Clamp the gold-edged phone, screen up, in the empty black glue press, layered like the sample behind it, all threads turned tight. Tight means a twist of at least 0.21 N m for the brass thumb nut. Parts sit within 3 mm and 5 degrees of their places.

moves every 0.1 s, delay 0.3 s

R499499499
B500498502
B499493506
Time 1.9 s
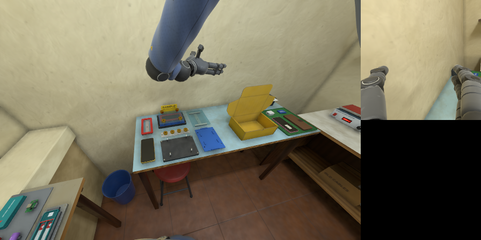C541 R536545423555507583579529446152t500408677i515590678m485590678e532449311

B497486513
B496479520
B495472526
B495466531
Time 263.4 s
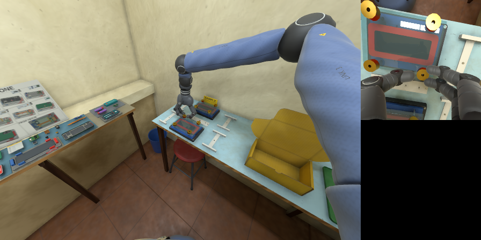C541 R507628415500600500415500552022t500475658i515521660m485518661e589508351

R508452473521500506500i500512508m500517510
R508454469522499506500t500493506i500508507m500508507e551478465
R506455467522499506500m500502502e545478464
R505459468519500505500t500498501i500503502e536482468
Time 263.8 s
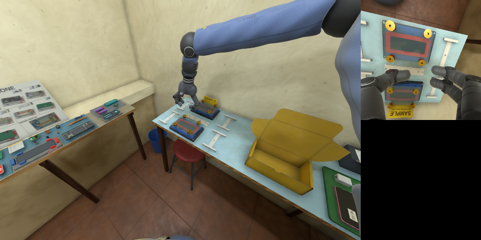C541 R510603408494596526415481550053t500461665i515536666m485538667e608493338

R505465473514500504500t500498502e528487473
R504473480509500503500t500501500
R503479486505500502500t500501499
R501489492502500500500t500500499
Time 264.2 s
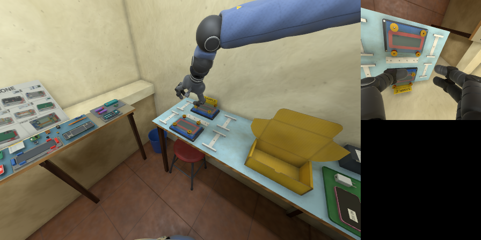C541 R512585396487584552417461541060t500458668i515540669m485540669e623484324

R500496497t500499500
hold
R499498499500500500500
R499498499
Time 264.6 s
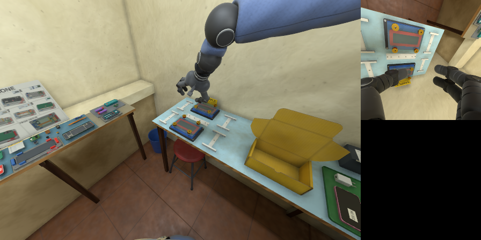C541 R513580392485581557418458539059t500458667i515540669m485540669e626481320

hold
hold
hold
hold
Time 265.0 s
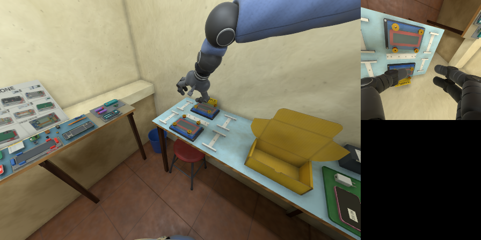C541 R513580392485581557418458539060t500458667i515540669m485540669e626481320

hold
hold
hold
hold
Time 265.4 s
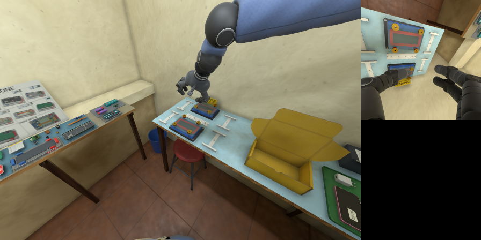C541 R513580392485581556418458539060t500458667i515540669m485540669e626481320

hold
hold
hold
hold
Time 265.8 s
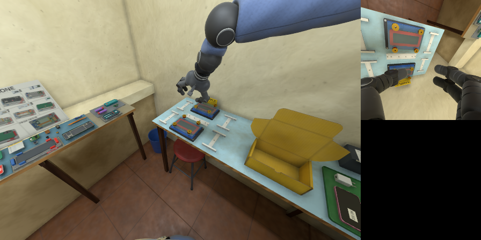C541 R513580392485581556418458539060t500458667i515540669m485540669e626481320

done
